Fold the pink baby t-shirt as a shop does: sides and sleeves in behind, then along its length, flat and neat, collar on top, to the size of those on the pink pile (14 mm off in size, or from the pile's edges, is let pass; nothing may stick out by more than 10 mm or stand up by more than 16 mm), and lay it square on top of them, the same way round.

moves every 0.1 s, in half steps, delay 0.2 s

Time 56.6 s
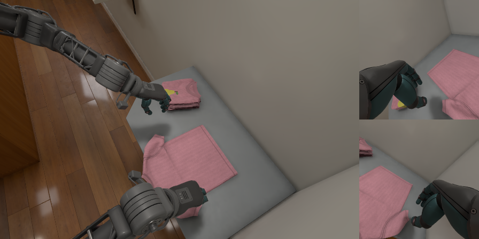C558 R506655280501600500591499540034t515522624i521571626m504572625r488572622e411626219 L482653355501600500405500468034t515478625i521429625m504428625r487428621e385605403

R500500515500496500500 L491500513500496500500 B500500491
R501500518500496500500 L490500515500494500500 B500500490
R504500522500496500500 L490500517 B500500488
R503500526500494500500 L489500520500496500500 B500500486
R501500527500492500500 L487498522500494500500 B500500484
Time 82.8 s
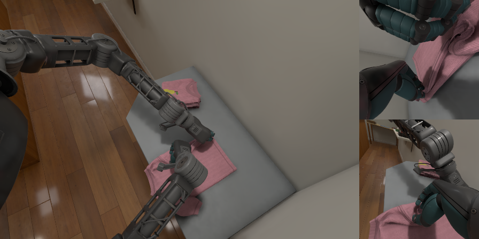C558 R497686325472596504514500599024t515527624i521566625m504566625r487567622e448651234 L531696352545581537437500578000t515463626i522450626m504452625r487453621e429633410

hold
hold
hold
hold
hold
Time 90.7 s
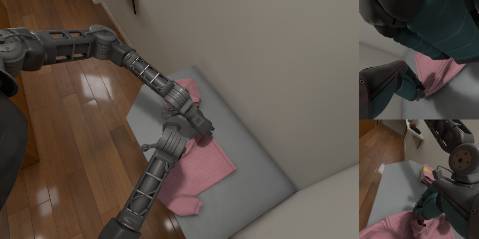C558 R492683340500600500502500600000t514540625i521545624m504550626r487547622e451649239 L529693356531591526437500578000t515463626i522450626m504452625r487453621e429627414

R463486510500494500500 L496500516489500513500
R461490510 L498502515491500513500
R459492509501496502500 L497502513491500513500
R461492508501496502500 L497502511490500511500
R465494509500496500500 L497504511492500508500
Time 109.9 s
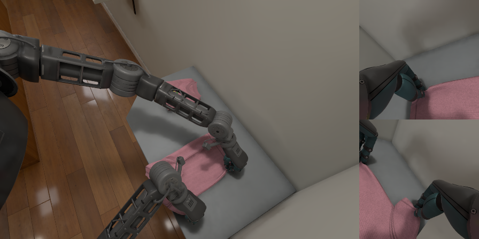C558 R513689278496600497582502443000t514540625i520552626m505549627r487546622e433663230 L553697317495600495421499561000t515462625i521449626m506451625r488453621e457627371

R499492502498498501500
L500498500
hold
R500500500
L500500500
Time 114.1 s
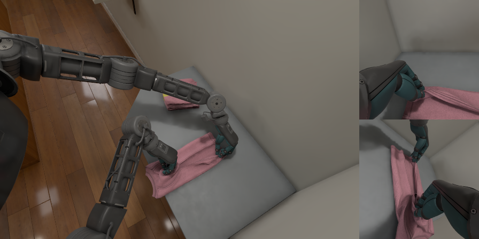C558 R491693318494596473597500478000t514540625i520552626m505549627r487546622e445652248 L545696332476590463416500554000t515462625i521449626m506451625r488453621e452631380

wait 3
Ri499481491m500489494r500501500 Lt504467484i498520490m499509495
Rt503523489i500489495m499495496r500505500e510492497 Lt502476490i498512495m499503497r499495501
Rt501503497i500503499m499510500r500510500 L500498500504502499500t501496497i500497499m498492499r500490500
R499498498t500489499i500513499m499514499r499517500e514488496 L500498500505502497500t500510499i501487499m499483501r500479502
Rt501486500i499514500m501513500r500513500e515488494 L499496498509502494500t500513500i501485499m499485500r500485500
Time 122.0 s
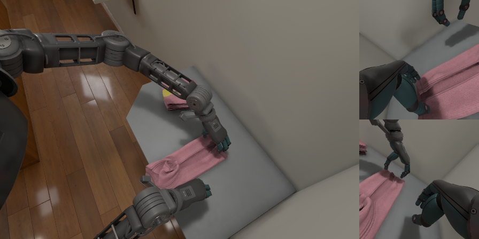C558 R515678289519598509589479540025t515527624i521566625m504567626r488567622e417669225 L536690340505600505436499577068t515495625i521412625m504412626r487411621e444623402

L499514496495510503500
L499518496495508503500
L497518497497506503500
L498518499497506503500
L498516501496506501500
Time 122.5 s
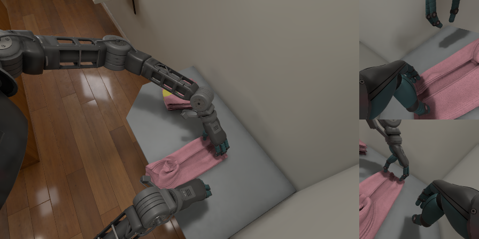C558 R515678289519598509589479540025t515527624i521566625m504567626r488567622e417669225 L535694339502600500444501583068t515495625i521412625m504412626r487411621e445626399

L499516498498506501500
L499512498498504501500
L499510498
L500508500500502500500
L500506500500502500500
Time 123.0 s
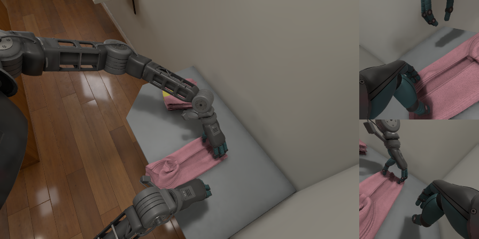C558 R515678289519598509589479540025t515527624i521566625m504567626r488567622e417669225 L535698339501600498447502585068t515495625i521412625m504412626r487411621e445629397

hold
hold
Lt500506499i500495500m500494499r500495500
Lt500518498i500487501m500484500r500485500
Lt500520497
Lt500517496r500490500
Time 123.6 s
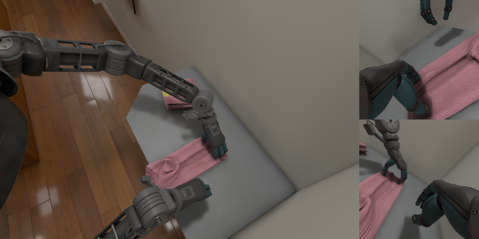C558 R515678289519598509589479540025t515527624i521566625m504567626r488567622e417669225 L535699339501600498448502585070t515495625i521410625m504411625r487410621e445629396

Lt500510496i500497499
Lt500502499
Lt500496502
Lt500493503
hold
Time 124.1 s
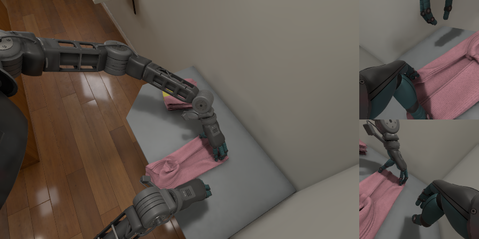C558 R515678289519598509589479540025t515527624i521566625m504567626r488567622e417669225 L535699339501600498448502586096t515518620i521398626m504396626r487395622e445629396

hold
Lt500498501
hold
hold
Lt500497501i500501500m500501500r500507500
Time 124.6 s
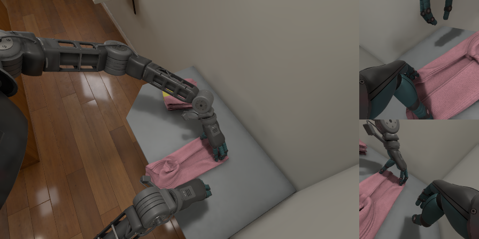C558 R515678289519598509589479540025t515527624i521566625m504567626r488567622e417669225 L535699339501600498448502585096t515511623i521398625m504396626r487395622e445629396

Lt500493502i500503501m500503500
Lt500495502r500506500
Lt500497501i500499500r500503500
hold
Lt500501500
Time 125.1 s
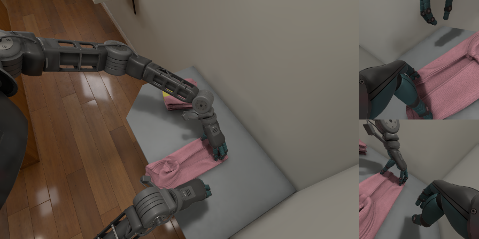C558 R515678289519598509589479540025t515527624i521566625m504567626r488567622e417669225 L535699339501600498448502585092t515507624i521401626m504399625r487402622e445629396

hold
Li500498500
hold
hold
Lr500501500
hold
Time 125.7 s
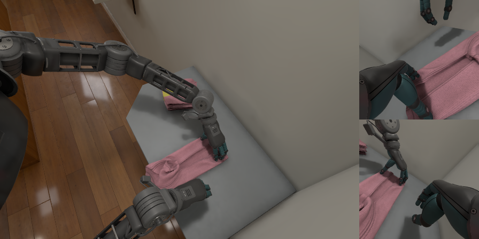C558 R515678289519598509589479540025t515527624i521566625m504567626r488567622e417669225 L535699339501600498448502586094t515508624i521400626m504399625r487403622e445629396

Li500501500
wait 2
L500498500
L500494500r500501500
L498488501
L498482499498500501500e501488510
L498480499498498501500t500502499i500496499m500497500r500492500
L498482499
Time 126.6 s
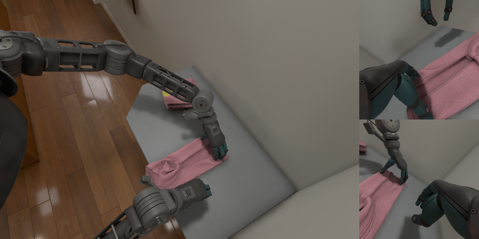C558 R515678289519598509589479540025t515527624i521566625m504567626r488567622e417669225 L535698339501600498448502585094t515508624i521400626m504399626r487405622e445629397

L498490499r500493500
Lr500497500
hold
L500500500
hold
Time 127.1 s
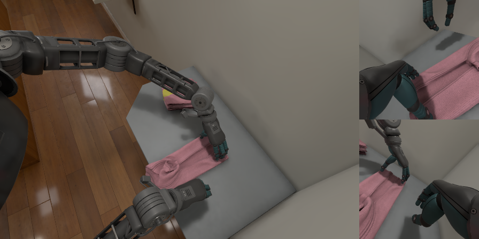C558 R515678289519598509589479540025t515527624i521566625m504567626r488567622e417669225 L534694338501600497447503585096t515510623i521397625m504396626r487396622e445627399

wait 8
L495498497499498498500t500484501i500514501m500511500r500512500
L487496491
L473496484500498500500t500486501i500512500m500511500r500511500
L460498475t500495500i500503500
L450498468500498500500t500497500i500503500m500505500r500505500
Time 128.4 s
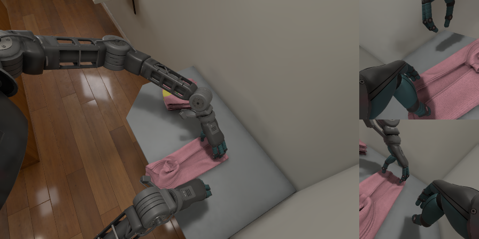C558 R515678289519598509589479540025t515527624i521566625m504567626r488567622e417669225 L533694337501600497446504584073t515496624i521409626m504406626r487406622e444627400

L445498465500496500500i500503500m500505500r500505500
L448498466i500499500m501500500
L452498469498498501500t500492500i500502500m500501500
L465500478t500501500i500499500e491494513
L480502487t500495500i500504500m500503500
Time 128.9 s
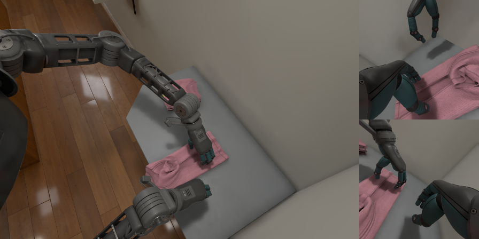C558 R515678289519598509589479540025t515527624i521566625m504567626r488567622e417669225 L520693329502600497444503583065t515492625i521412626m504412626r487413622e439626406

L490504494t500504500i500501500
L493510496
L493514496
L495516497
L498516499
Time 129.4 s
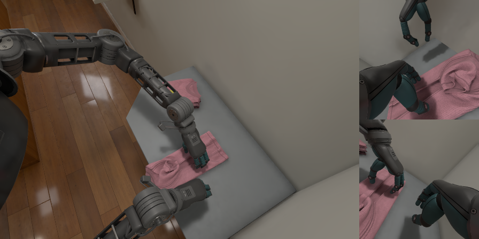C558 R515678289519598509589479540025t515527624i521566625m504567626r488567622e417669225 L515694326501600496444504583062t515491625i521415626m504414626r487413622e437626407

L499514498
L499512498
L500510500
hold
L500504500
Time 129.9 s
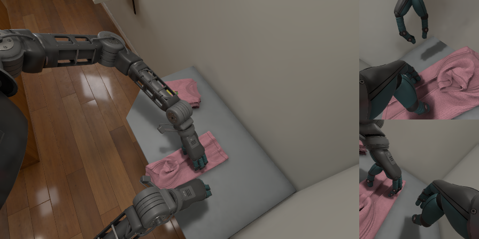C558 R515678289519598509589479540025t515527624i521566625m504567626r488567622e417669225 L514698325501600496444504583063t515492625i521415626m504414626r487413622e437628406

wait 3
L498502501t500514500i500487500m500487500r500488500
L499502502t500521498i500484500m500481500r500484500
L497502503t500523495
L497502505t500517494i500493498r500492499
Li500497499
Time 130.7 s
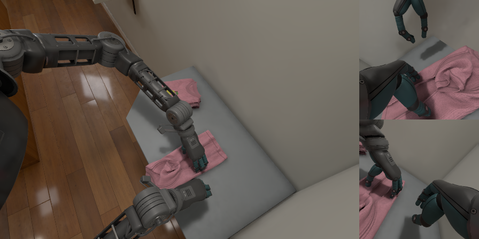C558 R515678289519598509589479540025t515527624i521566625m504567626r488567622e417669225 L514699325501600496444504583085t515503625i521403626m504403626r487403622e437628406

L499500502t500500501
L499500502t500493503
L499500502t500492503
L499500502t500494502
L499500502
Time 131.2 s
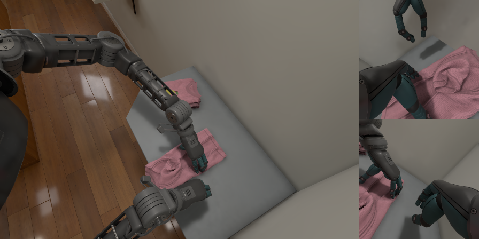C558 R515678289519598509589479540025t515527624i521566625m504567626r488567622e417669225 L514699326501600496444504583096t515516621i521398625m504395626r487395621e436628407

Lt500497501
hold
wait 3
L500498500t500498500
L500494500
L500486500
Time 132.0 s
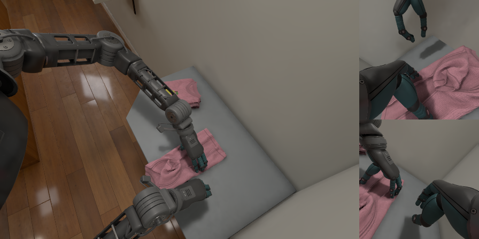C558 R515678289519598509589479540025t515527624i521566625m504567626r488567622e417669225 L513699327501600496444504583096t515511623i521398625m504395626r487395621e436628407

L499478498500498500500
L499474498502498501500t500501500
L499476498502498501500t500502500
L499484498
hold
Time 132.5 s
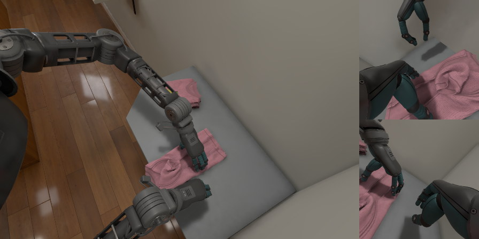C558 R515678289519598509589479540025t515527624i521566625m504567626r488567622e417669225 L513694327501600498443502582096t515509623i521398625m504395626r487395621e436627408

hold
hold
L497496497502496501500t500484501i500510500m500511500r500513500
L494490493503494503500
L491488488503490503500t500486500i500510499m500511499r500512500
L488488487502488501500t500489500i500509500m500511500r500513500
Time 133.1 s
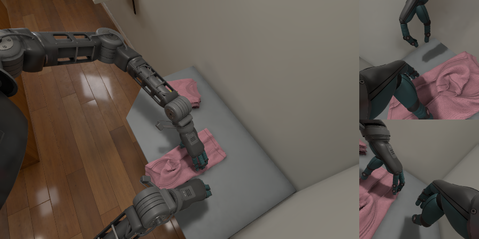C558 R515678289519598509589479540025t515527624i521566625m504567626r488567622e417669225 L513692326500600498442502581093t515507624i521400626m504398626r487399621e437626409

L486488485502484501500t500486500i500512500m500512500r500513500
L483490484503480503500t500485500i500512500m500512500r500512500
L482492480503478503500i500511500m500512500r500511500
L482492480503478503500t500498500i500505500m500511500r500505500
L482494480503478503500t500499500i500505500m500505500r500504500
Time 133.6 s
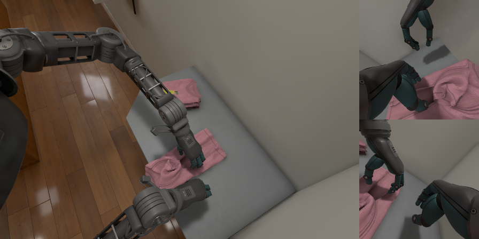C558 R515678289519598509589479540025t515527624i521566625m504567626r488567622e417669225 L510689323498600501432498573049t515483624i521419626m504418625r487421621e437625409

L483496482503478503500t500501500i500502500m500500499
L485498483503480503500t500492498i500506499m500501499e508504490
L486498487503480503500t500498500i500502500m500502500
L488500487503482505500t500493499i500505499m500503500
L489504489504482507500t500502501i500499501m500501501
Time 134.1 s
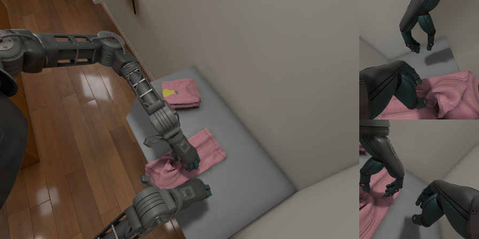C558 R515678289519598509589479540025t515527624i521566625m504567626r488567622e417669225 L505688318495600503419494558036t515478624i521428625m504426625r487427621e437628406

L489508490503482505500i500499500
L492508492503484505500
L495510495503490503500
L498512499t500501500
L498514499
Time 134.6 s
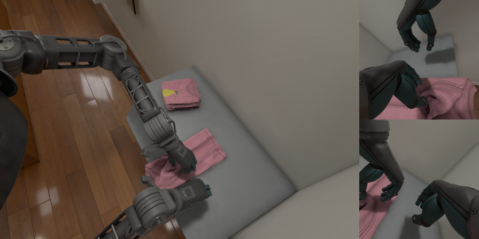C558 R515678289519598509589479540025t515527624i521566625m504567626r488567622e417669225 L502689315489599504411488544033t515477624i521429625m504428626r487428621e439630403

L500514500
L500514500
L500514500
L500512500
L500512500
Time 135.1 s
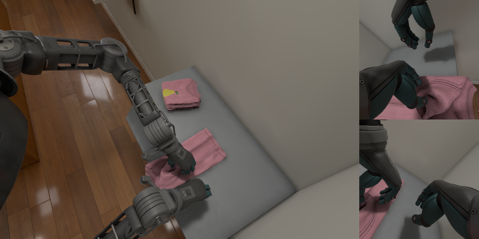C558 R515678289519598509589479540025t515527624i521566625m504567626r488567622e417669225 L502693315489599505410488542034t515478624i521429625m504428626r487428621e439631402

L500510500
L500510500
L500508500
L500506500
L500504500
